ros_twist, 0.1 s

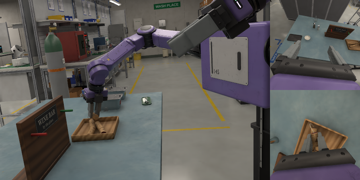R 536 -405 60, 16 -26 -95, -97 -21 -11, 22. L 472 320 375, 79 -32 -52, -39 -92 -3, 94. Base. Camera 693 754 409, -29 -93 -22, -94 32 -9

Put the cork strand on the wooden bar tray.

right_twist: {linear: {x: -0.065, y: 0.012, z: -0.015}, angular: {x: 0.00, y: 0.00, z: -0.19}}
right_gripper: {position: 0.000}
left_twist: {linear: {x: 0.000, y: 0.000, z: 0.000}, angular: {x: 0.00, y: 0.00, z: 0.00}}
left_gripper: {position: 0.094}
cmd_vel: {linear: {x: 0.000, y: 0.000}, angular: {z: 0.00}}
